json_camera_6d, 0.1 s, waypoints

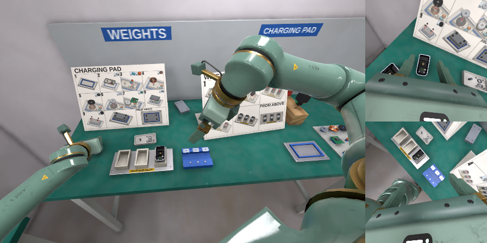R 52 4 434, -33 49 81, 41 -69 59, 110. L -370 79 619, -28 -15 95, 94 -24 25, 56. Base. Head -29 44. Camera 576, 0 -71 -70
{"right": {"position": [0.052, 0.004, 0.434], "rotation": [-0.849, -0.527, -0.032, 0.409, -0.695, 0.591], "gripper": 0.110}, "left": {"position": [-0.370, 0.079, 0.619], "rotation": [-0.187, -0.961, -0.205, 0.940, -0.235, 0.246], "gripper": 0.056}, "base": [0.000, 0.000, 0.000], "head": [-0.498, 0.776]}

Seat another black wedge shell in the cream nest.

{"right": {"position": [0.052, 0.003, 0.435], "rotation": [-0.849, -0.527, -0.032, 0.409, -0.695, 0.591], "gripper": 0.110}, "left": {"position": [-0.370, 0.082, 0.623], "rotation": [-0.186, -0.961, -0.205, 0.940, -0.235, 0.247], "gripper": 0.056}, "base": [0.000, 0.000, 0.000], "head": [-0.497, 0.776]}
